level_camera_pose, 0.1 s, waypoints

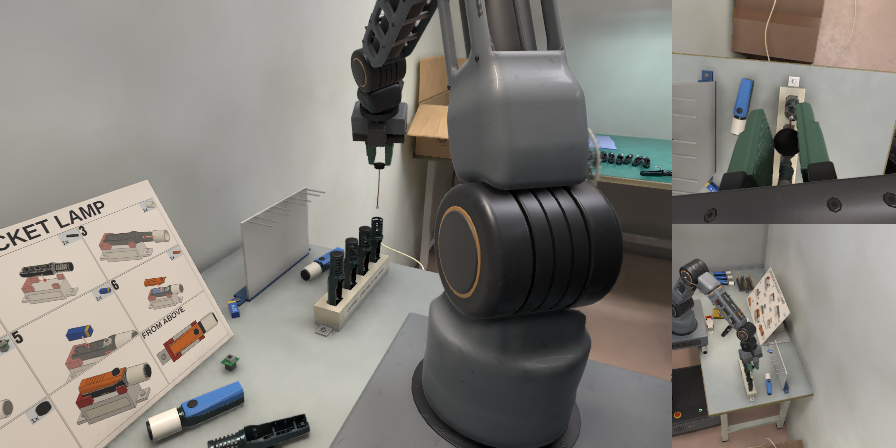R 87 223 855, 9 90 43, 98 0 -22, 21. Base. Camera 490, 0 40 92, 100 0 0
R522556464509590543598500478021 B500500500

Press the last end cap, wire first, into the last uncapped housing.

R522558464510590542597500477016
